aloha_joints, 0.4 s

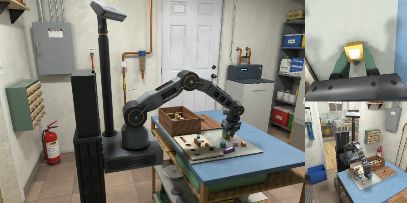R joints 3 54 72 18 56 77, 627 22 39, 0 26 -97, 100 0 0, 34. Torso joints 470. Base. Camera -107 -965 561, 25 93 -26, 96 -26 -1
[0.047, 0.941, 1.258, 0.317, 0.977, 1.340, 0.36, 0.470, 0.000, 0.000, 0.000]

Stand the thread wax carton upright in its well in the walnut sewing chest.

[0.047, 0.925, 1.260, 0.314, 0.990, 1.345, 0.00, 0.470, 0.000, 0.000, 0.000]
